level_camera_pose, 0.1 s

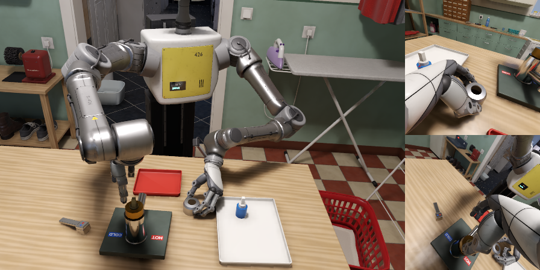R -183 576 660, -6 100 -6, -31 4 95, 72, tips 11 7 134, 26 95 135, 7 95 135, -11 43 71. L 12 752 790, -60 71 -37, -53 0 85, 47, tips 13 -17 134, 27 -80 136, 8 -81 135, -11 -47 60. Base. Camera 773, 3 52 85, 100 -6 0
R454644415494600494469504595072t500500500i500500500m500500500r500500500 L503688448440571463447500585047t500500500i500500500m500500500r500500500 B500500500

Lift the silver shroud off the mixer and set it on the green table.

R459644414497600498484502599072r500500499 L503688448440571463447500585033t505449481i496527492m499524492r500501500
